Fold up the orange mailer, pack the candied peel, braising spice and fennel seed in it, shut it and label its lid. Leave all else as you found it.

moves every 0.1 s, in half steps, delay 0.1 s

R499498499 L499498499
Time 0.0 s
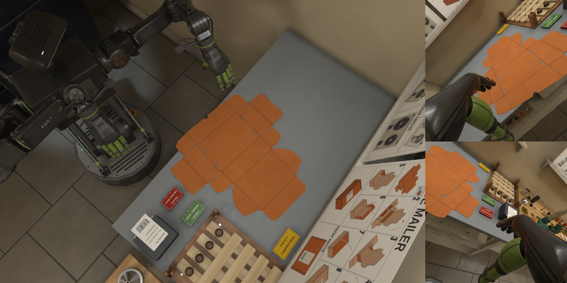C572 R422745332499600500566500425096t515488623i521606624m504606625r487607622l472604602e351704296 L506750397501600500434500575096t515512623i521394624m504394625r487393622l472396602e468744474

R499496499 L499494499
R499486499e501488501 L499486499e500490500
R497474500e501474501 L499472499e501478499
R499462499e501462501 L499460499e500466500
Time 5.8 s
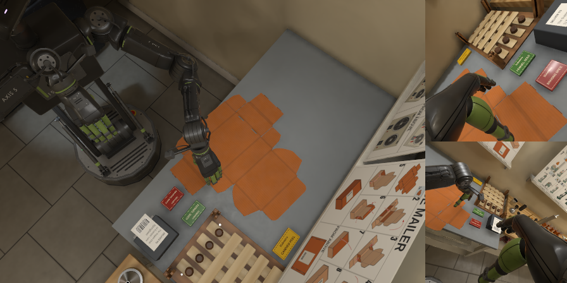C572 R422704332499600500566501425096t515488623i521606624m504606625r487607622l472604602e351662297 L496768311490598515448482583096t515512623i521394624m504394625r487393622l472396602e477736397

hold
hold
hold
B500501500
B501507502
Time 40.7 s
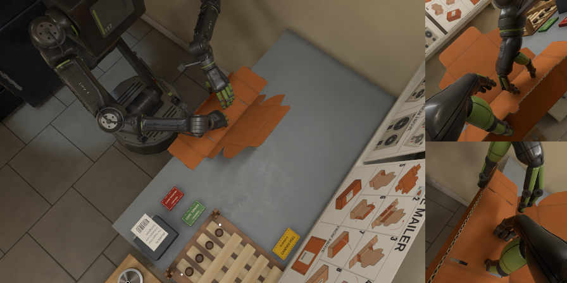C572 R506795365498600496571504570053t515514624i521581625m504582625r488581622l472582609e418737348 L512778391516596477447528580090t518502626i521397625m504397625r487397622l472398603e503745497

L503520532523526513500t497501499
L509524529525526511500t497503499
Rm500499501 L513526528526526510500t498503499
L513528528526524510500t499501499
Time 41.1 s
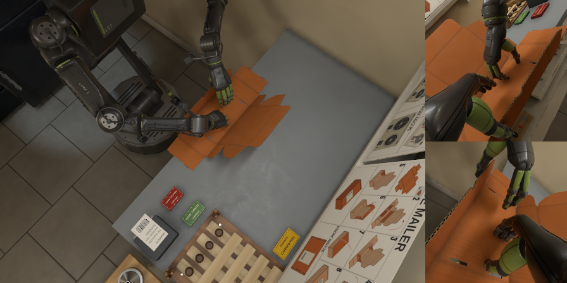C572 R506795365498600496571504570052t515514624i521580625m504581625r488581622l472582609e418737348 L512783398504600492463509592093t515504625i521397625m504397625r487397622l472398603e508737500

Ri501506501 L505536524522518509500
L498548517516510506500
L495548509510504504500
Rm500499500 L496540504507502501500
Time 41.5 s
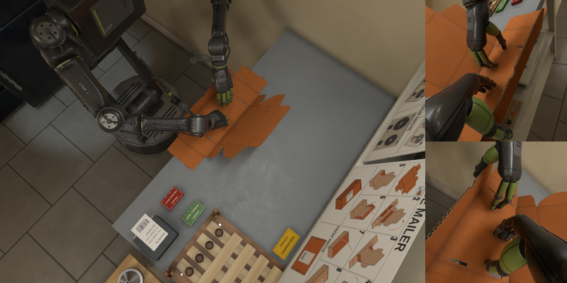C572 R506795365498600496571504570052t515514624i521580626m504581626r488581622l472582609e418737347 L512792402498600506474493596093t515505624i521397625m504397625r487397622l472398603e510733499

L497530503
hold
hold
Lm500497502
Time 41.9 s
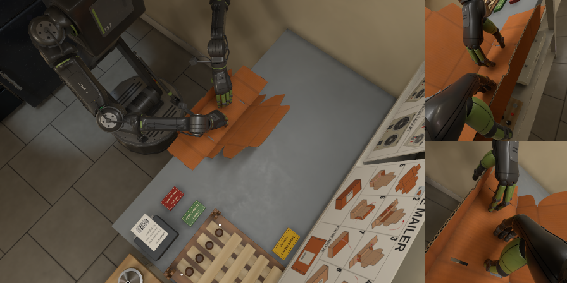C572 R506795365498600496571504570052t515514624i520581626m504580626r488581622l472582609e418737348 L512793402500600505475496597092t515505624i521397625m504399624r487397622l472398603e509735498

Rm499499500
Ri502506500 Lm500496503
Li499500500
Lt501500500m500495503
Ri502505500 Lm500494502
hold
Rm501500500 Lt500500501m500493502
Rm501501500 Lm500492502
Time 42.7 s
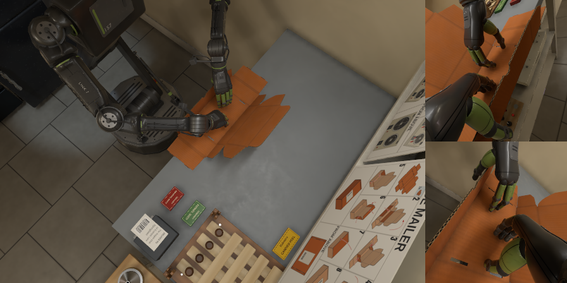C572 R506795365498600496571504570052t515514624i520581625m504579625r488581622l472582609e418737348 L512793402500600503475497597092t516505624i520397625m504400625r487397622l472398603e509735499

Li501500500m500492501
Ri503504501 Lt500499500m500491501
R493520502t500495500i503510501m500507500r500505500l501503500 L497528506m500491500
R494522500i503511501m500508500
R493500499i503512500m500508500 L497528506m500490500
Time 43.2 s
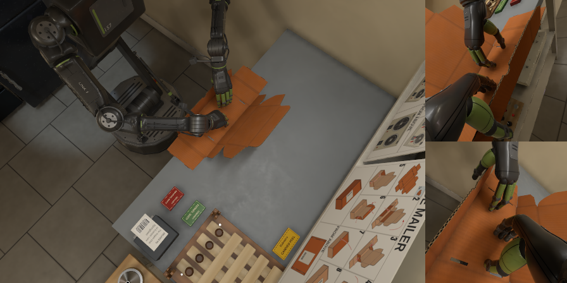C572 R506795365498600496571504570054t515513624i521581625m504581625r488582622l472583609e418737348 L512792402500600503475497597092t516505624i521397625m504399626r487397622l472398603e509735499

R489456498t500498500i502512500m500502500l500502500 L497528506
R481416488499506504500i501507499m500499500l500503500 Lt499500500m500490500
R465402474497522503500i498496500m500498500e458460446
R446412465499536504500i498493500m500498500 Lm499489500
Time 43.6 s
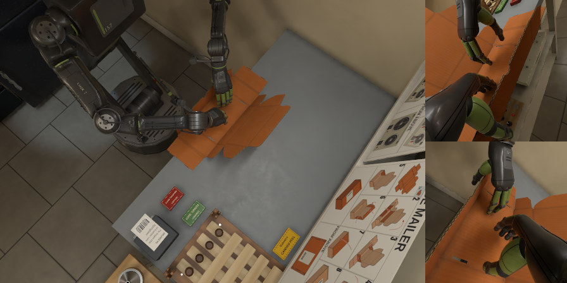C572 R504786364496600495572506569067t515509624i523593625m504587625r488586622l473588609e416734344 L512793402500600503475497597092t516505624i521397625m504398626r487397622l472398603e509735499

R438418461499542504500i498493500
R441430458503548506500 Lm499489499
R449444454512554505500
R459464450520560505500
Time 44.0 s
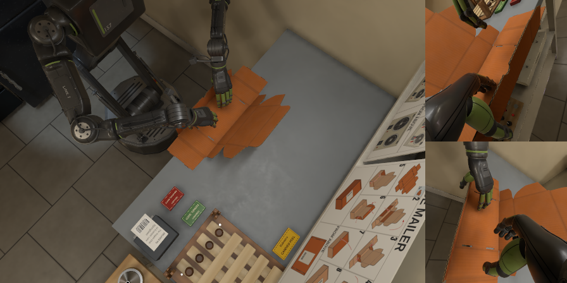C572 R491768357492600497589509544063t515508624i521586625m504586625r488586622l473588609e402727332 L512793402500600503475497597093t515505624i521397625m504398625r487397622l472398603e509735499

R466478448526564504500 Lm500489500
R469486448530566503500
R469490448531566504500
R472492448531566504500
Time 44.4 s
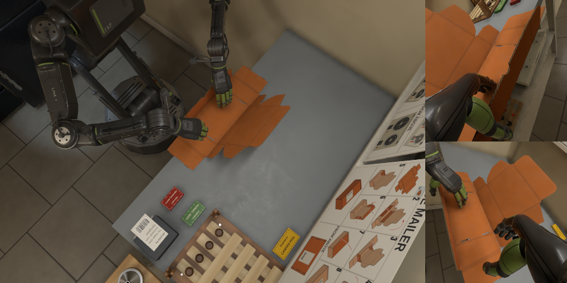C572 R483762347493598518600507501063t515508624i521586625m504586625r488586622l473588609e389727328 L512793402500600503475497597093t515505624i521397625m504398625r487397622l472398603e509735499

R475496448530566503500e451496491 Lm500488500
R497516444530558503500e474504498
R529544438527546503500e516518509
R555566436524536506500e548522516
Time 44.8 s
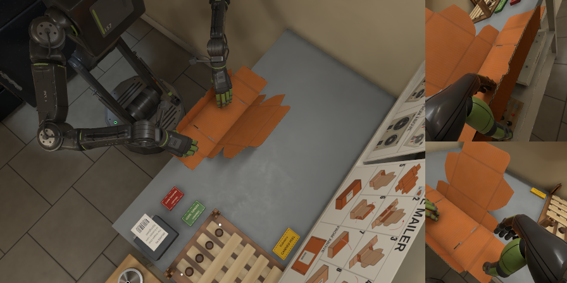C572 R479762336505591540589514457063t515508624i521586625m504586625r488586622l473588609e380727327 L512793402501600503474497597093t515505624i521397625m504397625r487397622l472398603e509735499

R562574437523534504500
R558580453516526503500
R551592479
R540578498
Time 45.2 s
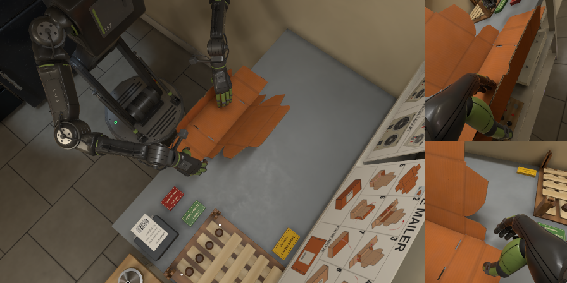C572 R491777325513584553576526440063t515508624i521586625m504586625r488586622l473588609e391732331 L512793402500600503474497597093t515505624i521397625m504398625r487397622l472398603e509735500

R519540503499500499500 Lm500487500
R506510500 Lt501500500
hold
hold
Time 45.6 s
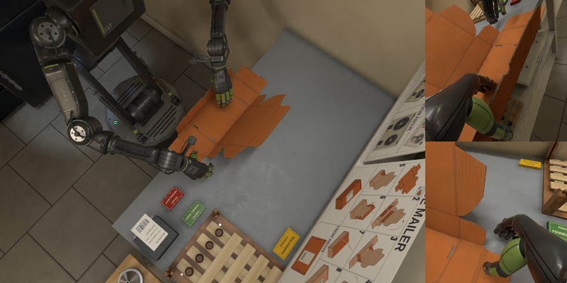C572 R495787325514583553575526440063t515508624i521586625m504586625r488586622l473588609e397736335 L512793402501600503474497597093t516505624i521397625m504398626r487397622l472398603e509735500

R520512523 L497526506513502506500
R535520548 L498524509513504506500t499499500m499486499
R523510558499500499500 L499524510512506505500
R498492552496502496500 L500524508512506505500
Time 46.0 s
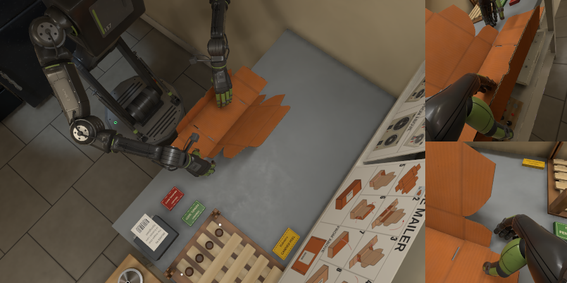C572 R499789330514584553576526440063t515508624i521586625m504586625r488586622l473588609e400737337 L512792402500600504476496597094t516505624i521397625m504397626r487397622l472398603e509734500

R477478552487500491500 L500524506512504505500t499500500m500488499
R469474558479498484500 L500524506512504505500m500489499
R481476566471496482500 L500524506510506504500
R501482571462492482500 L500524506510506504500m500490499
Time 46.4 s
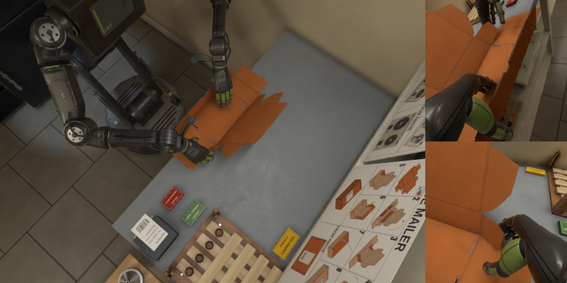C572 R496785341520587545577514438063t515508624i520587625m504586625r488586622l473588609e391740335 L512792403500600504480496598094t516505624i521397625m504395625r487397622l472398603e510734500

R519492566459488482500
R531502555461486484500i501498500e518522522 Lm501491499
R541512545460486485500e530522527
R543516536463486488500 Lm500492499
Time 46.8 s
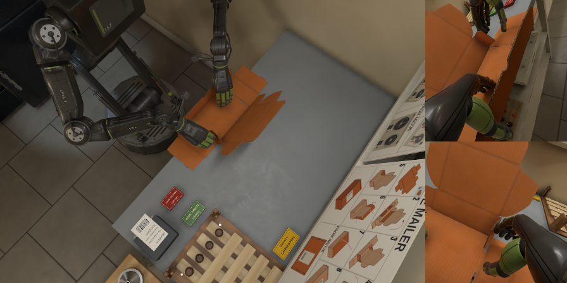C572 R499784354530593520581487443063t515508624i520586625m504586625r488586622l473588609e390745339 L513793403501600504482496598095t516505624i521397625m504394625r487397622l472398603e510733500

R529514521477490493500i501500501 Lm500493500
R507504501494500497500
R470492473517514502500 Lm500494500
R438488449533524503500 Lm500494501
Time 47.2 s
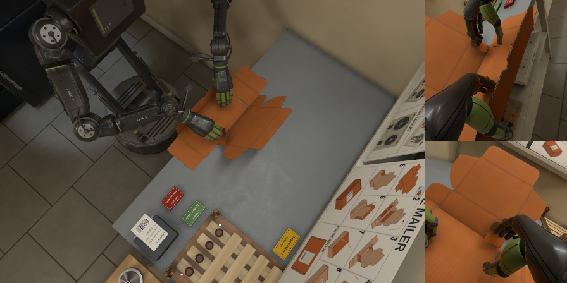C572 R505786358535594506583472452062t515508624i521585626m504586625r488586622l473588609e394748343 L513793403500600504482496598095t516505624i521397625m504394624r487397622l472398603e510733500

R427498432528522499500i500501500 Lm500495501
R424512426517514496500
R408510441510506495500i499501499e398472473 Lm500495501
R391504469505500494500 Lm500495501
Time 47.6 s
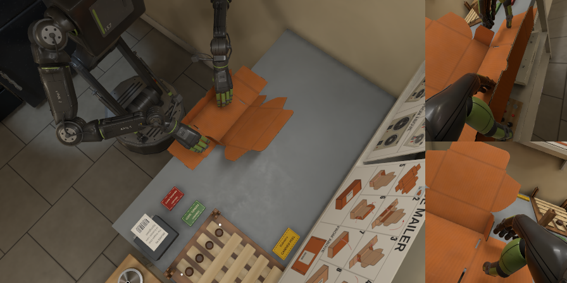C572 R491785346537591518575482436062t515508624i522585626m504586625r488586622l473588609e379746338 L513793403500600504482496598094t516505624i521397625m504395625r487397622l472398603e510733500

R389504516501502496500 Lm500495501
R398506556498506496500 Lm500496501
R405506579496506496500
R415506582494506495500e427508534
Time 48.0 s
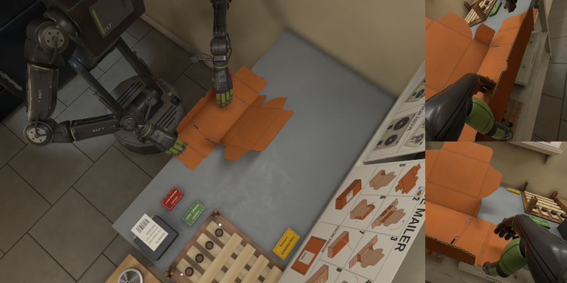C572 R468786348541589518572480434063t515508624i521586625m504586625r488586622l473588609e355742338 L513793403501600504482496598094t515505624i521397625m504396625r487397622l472398603e510733500

R450510576494508495500
R492516568496508496500 Lm500497501
R534516546499506499500
R560510520500502503500 Lm501498502
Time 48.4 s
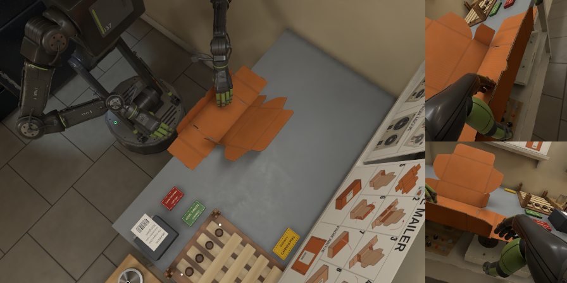C572 R456788364545588512568475431063t515508624i521586625m504586625r488586622l473588609e346748346 L513793403500600504482496598094t515505624i521397625m504395625r487397622l472398603e510734500

R576500488503496511500
R582490469509486519500e591486458 Lm501499502
R588484477511472526500e606464445 Lt500501500
R586482500513462530500i501501500 Lt500503500
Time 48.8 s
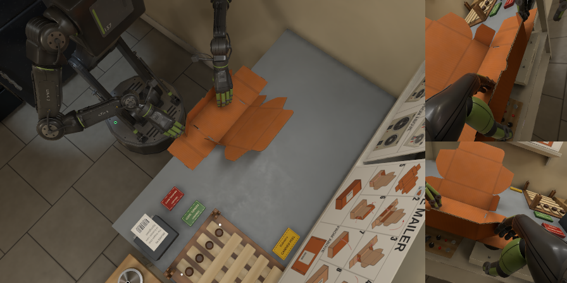C572 R470789364538591516572482433062t515508624i521585625m504585625r488586622l473588609e362753345 L513793403501600504482496598094t515505624i521397625m504395625r487397622l472398603e510734500

R571484526512456532500 Lt500504500m501499501
R549486544507456531500
R520490567503464527500
R500492578498474523500
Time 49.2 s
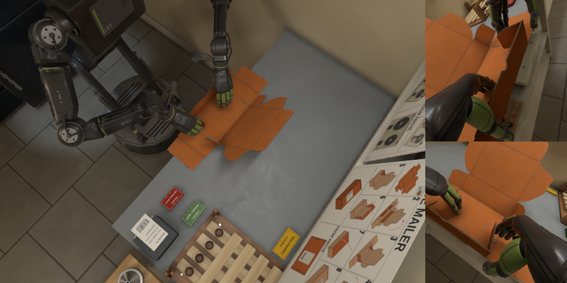C572 R484786368509595530590505457062t515508624i521585625m504585625r488586622l473588609e385745338 L513793403500600504482497598096t515510624i521397625m505396625r487397622l472398603e510733500

R494496554496486513500i500501501 Lm500499501
R496500513499498501500
R499504459505516483500 Lt499499500
R496508421510534466500i500499500 Lt499499500m499500501
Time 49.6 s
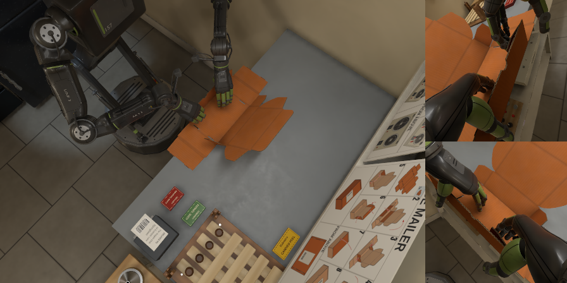C572 R484785379497596529594513467063t515508624i521587626m504585625r488586622l473588609e393745339 L513793403500600504482497598096t515510624i521397625m505396625r487397622l472398603e510733500

R479512422509548457500i500498500 Lm499500502
R460514445506554454500
R452508470505560459500
R448502483504566466500i500500499 Lt500499500
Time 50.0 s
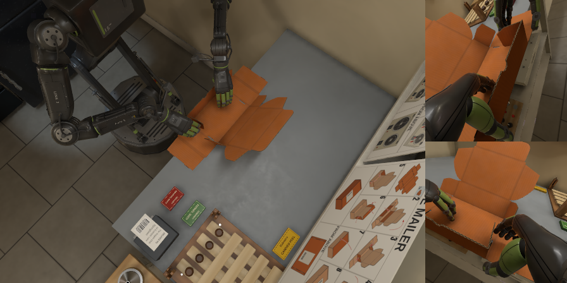C572 R481787365532590529580491440063t515508624i521586626m504585625r488586622l473588609e373751342 L513793402500600504482496598096t515509624i521397625m504397625r487397622l472398603e510733500

R448492489506570473500e438562590
R447486487509572475500e457556593 Lt500499499
R447488484510572477500e470552599 Lt500498500m501500502
R448498486511572475500e480548606 Lt500497500
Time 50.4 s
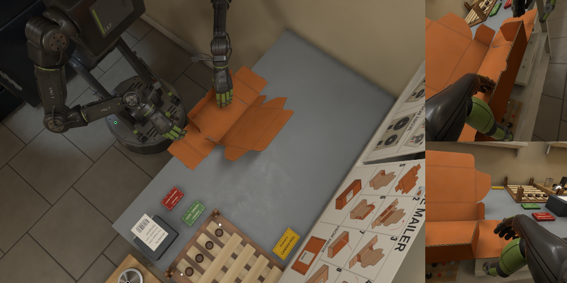C572 R471785361561579510539481410063t515508624i521586625m504585625r488586622l473588609e358763359 L513793403500600504482496598096t515508624i521397625m503396625r487397622l472398603e510733500

R456518490513570474500e491542608 Lt500496501
R461538492516570474500e501536609
R470554494516570474500e518530608
R478562494513570474500e538524601
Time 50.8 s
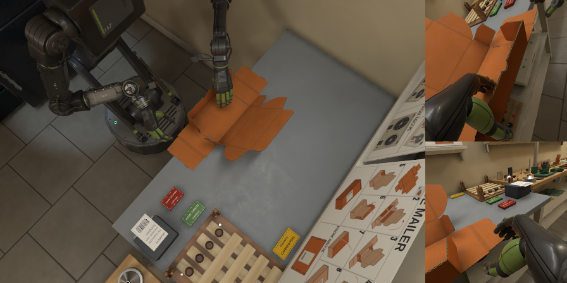C572 R461788357572567482486489402063t515508624i521586625m504585625r488586622l473588609e356772381 L513793403501600504482497598093t516505624i521397625m504396625r487397622l472398603e510734500

R490572496509572475500e563520594 Lm501501501
R499574499506568478500
R504548501502542489500 Lt500501500
R503516500503516497500
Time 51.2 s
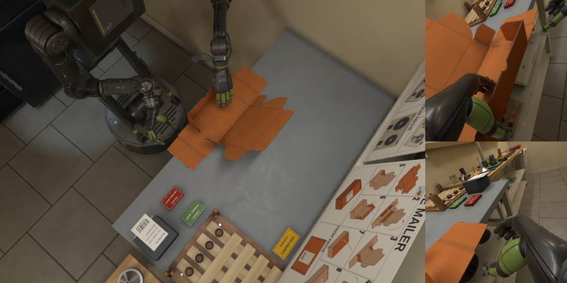C572 R458802355566556450439502421063t515508624i521586625m504585625r488586622l473588609e367776401 L513793403501600504482496598093t516504624i521397625m504396625r487397622l472398603e510734500

R500502497
R500500497500500500500 Lt499500500m500502502
R500500497
hold
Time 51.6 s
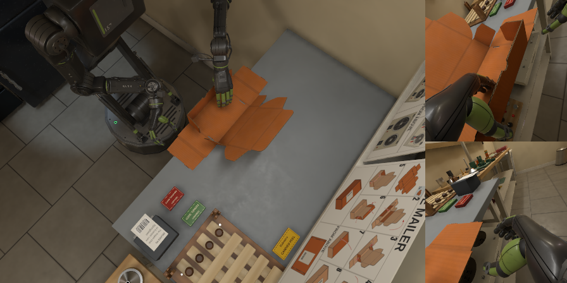C572 R458804355563555446433504425063t515508624i521586625m504585625r488586622l473588609e370776403 L513793403501600504482496598094t516505624i521397625m504396625r487397622l472398603e510734500

hold
Lm501503502
R500502497
R498504496
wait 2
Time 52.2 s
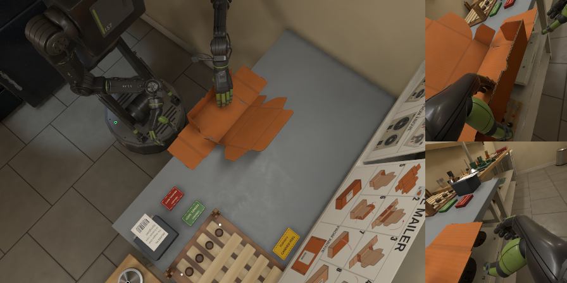C572 R458805355563555446434503425063t515508624i521586625m504585625r488586622l473588609e370776403 L513793403500600504482496598094t516505624i521397625m504396625r487397622l472398603e510734500

hold
R521500476t500490500i500509500m500510500r500510500l499508497 L496524507m500504503
R543498455t500484500i500515501m500516501r500516500l500511495
R550496448m500514500l500511495
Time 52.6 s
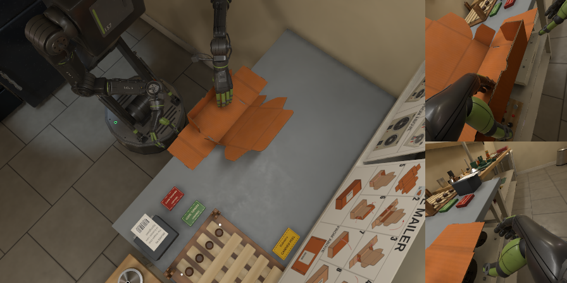C572 R461805352564555446434503425074t515503625i521591625m504591625r488592622l472593608e371777402 L513793403501600504482497598094t516505624i521397625m504396625r487397622l472398603e510734500

R540492455i500506500
R523476472e522498479 L496526507
R506458487
R504444490501492499500t503500500 Lm501504502
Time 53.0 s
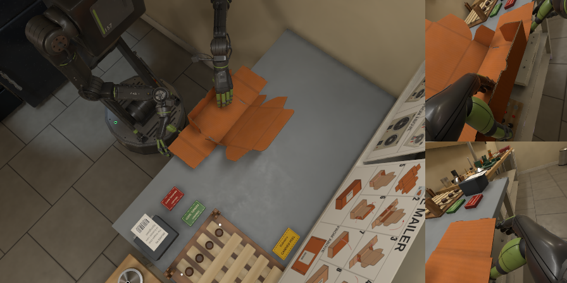C572 R468801345563556446434503425095t512492624i521601626m504602625r488602622l472601604e380776398 L513793402501600503482497598093t516505624i521397625m503397626r487397622l472398603e510734500

R508438485503484500500e486500474 Lm501504501
R520448478504466498500t504500500e471494431
R534462471506450497500t504499500e460488407 Lm502504501
R546470464508442497500e464482414
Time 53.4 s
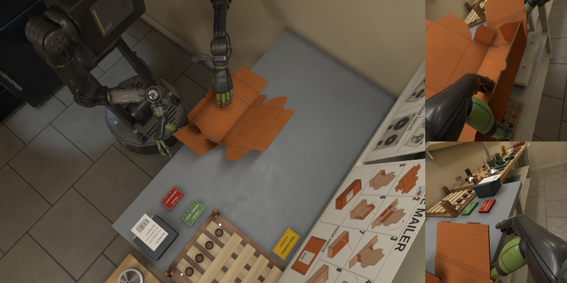C572 R471790342573556460449505414094t514493624i521601626m504602625r488602622l472601604e376776390 L513793403501600503482497598094t516505624i521397625m503396625r487397622l472398603e510734500

R557470457511440494500t503498500e480474412
R566470457512440492500e492464398 Lm502505503
R570472458517442493500e504452388
R568478464521444497500e515440387
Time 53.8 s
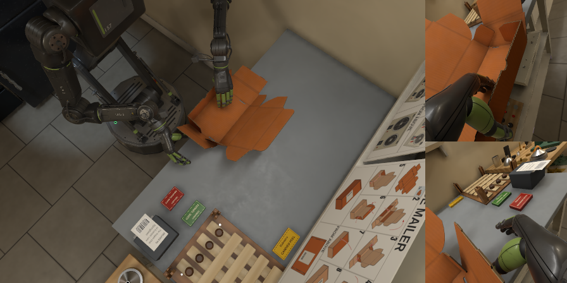C572 R484785335584554499491514401094t515493625i521601626m504602625r488602622l472601604e371770370 L513793402501600503482497598093t516505624i521397625m504396625r487397622l472398603e510734500

R562484473524446500500e526428391
R556488480526450504500t503498500e533424403
R550490483524454506500e544430424
R550492486524454506500e560448454
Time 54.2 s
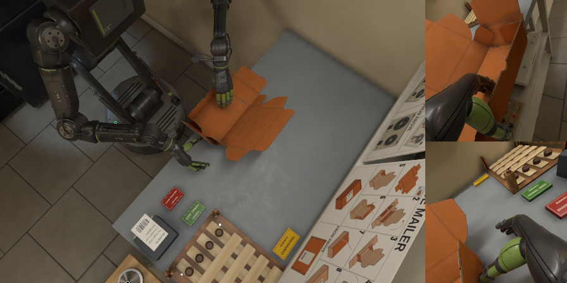C572 R497781331576551540528530409095t516491624i521601626m504602625r488602622l473601604e377756347 L513793402501600503482497598093t516505624i521397625m504397625r487397622l472398603e510734500

R551492492523452507500t502499500e577462478
R550492505520450507500e593464490
R546490517513446509500t501500500e605458500
R538490524510448509500t501501500
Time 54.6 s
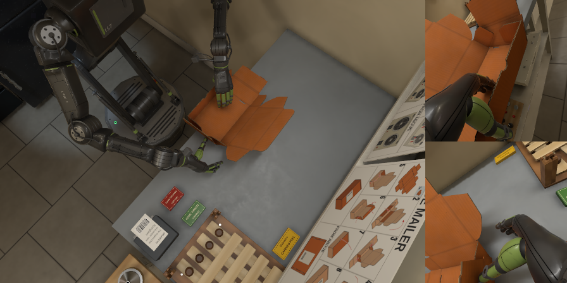C572 R506780331554545571555545430096t516490624i521601626m504602625r488602622l473601604e392747341 L513793402501600503482497598093t516505624i521397625m504397625r487397622l472398603e510734500

R527492524507460507500
R518496519503470506500
R516496515503474506500t501500500 Lm501503502
R515496513503476506500
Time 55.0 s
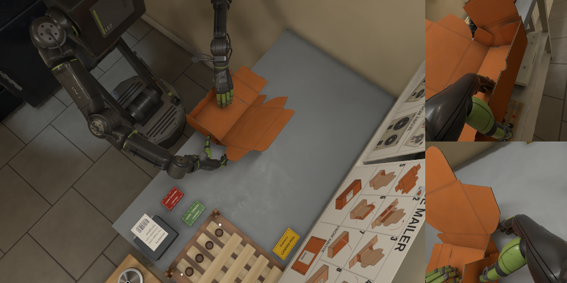C572 R511778336528543586570551451095t516492624i521601626m504602625r488602622l473601604e412738343 L513793402501600503482497598093t515505624i521397625m504397625r487397622l472398603e510734500

R509496511502484504500
Rt501500500
hold
Lm501503502
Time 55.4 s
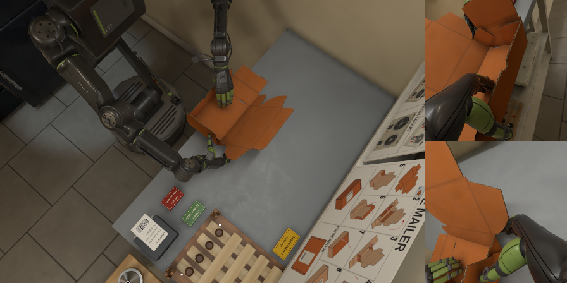C572 R513778338519542589574554459095t515492624i521601626m504602625r488602622l473601604e424729347 L513793402501600503482497598093t515505624i521397625m504397625r487397622l472398603e510734500

hold
hold
R499500501
hold
R499498501t500501500 Lm501503502
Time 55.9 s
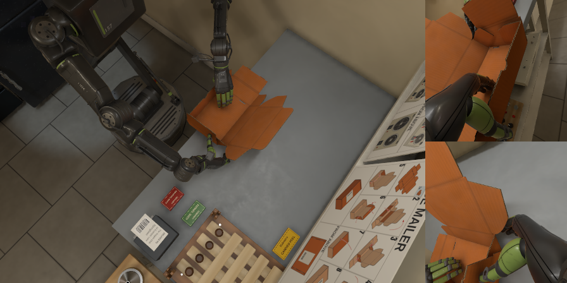C572 R512778338519542589574554459095t515492624i521601626m504602625r488602622l473601604e424729347 L513793402501600503482497598093t515505624i521397625m504397625r487397622l472398603e510734500

R499498501
Lm501502502
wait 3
Rt501501500
R497498503500500497500t500511502i500495500m500491500r500492500l500498502
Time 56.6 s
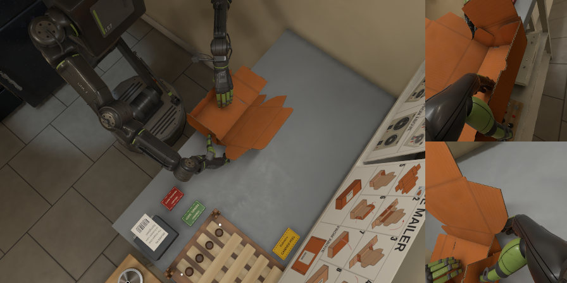C572 R512778338519542589574554459094t515492624i521601626m504602625r488602622l473601604e423729347 L513793402501600503482497598093t515505624i521397625m504397625r487397622l472398603e510734500

R491494510495500493500t500515501i500491500m500488500r500488500l500495503 Lt501500500
R484490518494498489500i500504499m500488500r500488500l500493503e438542479
R480486522494498486500m500495500r500495500l500490504
R481486524494498486500m500495500r500495500l500492503
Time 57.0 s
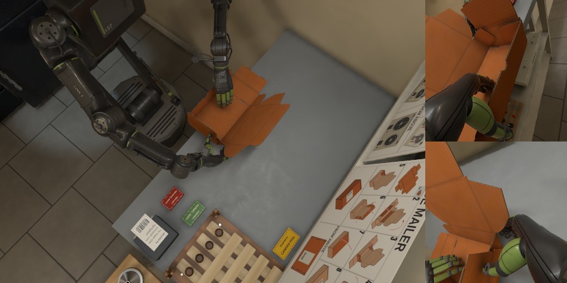C572 R510776340521544587577548458073t515507625i521600626m504589625r488590622l473595607e416735344 L513793402501600503482497598093t516505624i521397625m504397625r487397622l472398603e510734500

R481486524494498486500t501506500i500493501m500498500r499500500l500498501 Lt499500500
R484486523492498488500t501519499i500485503m500495500
R487486523492500488500t502529495i500481502m500494499r500502500
R496486526495502490500t502525495m500494499
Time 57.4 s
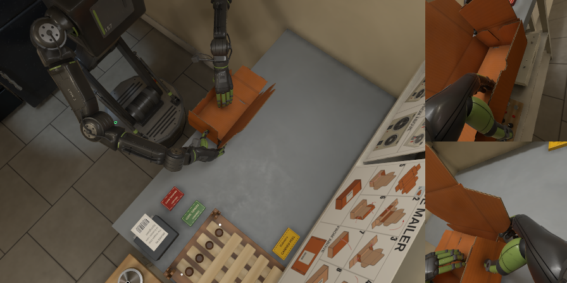C572 R506774345524547585581538456056t515518625i521595627m504584625r487589622l472591609e405741342 L513793402501600503482497598094t516506624i521397625m504397625r487397622l472398603e510734500

R513486533498506493500t502517495i500484498m501490499r500493500l500493501 Lt499499500m502502502
R529494542496512496500t500501500i500490498m501492500r500489500l500489501
R538514553489514498500t500491503i500496499m501495501
R537534560483512498500t499485504i501501500m501498502 Lm504500502
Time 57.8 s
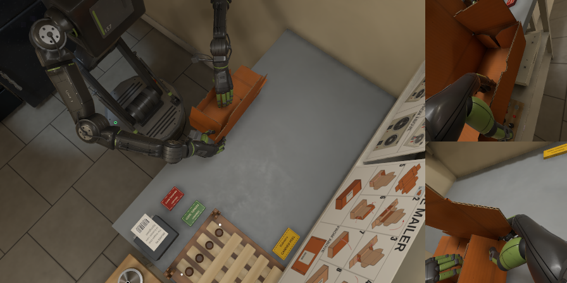C572 R509773348533550580578532447029t516537620i520583626m503578624r487581622l472582610e400744342 L513792402502600503481497598093t516506624i521397625m502400625r487397622l472398603e510734500

R526550555477508501500m501499501 Lm504496502
R509558546476510505500t499488503i500502500 Lm505493501
R496558537481526509500t497489502m500502502 L492526503m505491501
R490550526483542509500t495489502i500501500 Lm505490501
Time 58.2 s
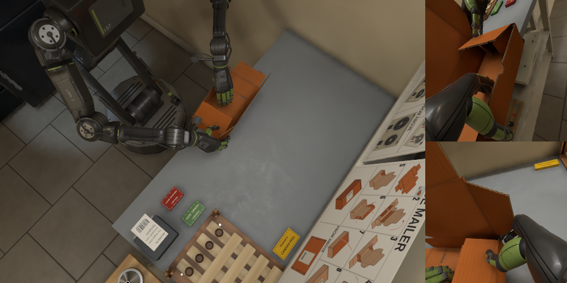C572 R513779352543562565571521433040t522528623i521588626m504577623r488578622l472580610e399747344 L513793403501600504481497598092t516507624i521397625m503403626r487397622l472398603e510734500

R487538515483550509500t492492501 Lm505489500
R489532506482552511500 Lm505488500
R489528498482554514500t488496501i500501500 Lm505488500
R485528492482556516500t488490500m500507500r500508500l500508500 Lt498499500m505488500
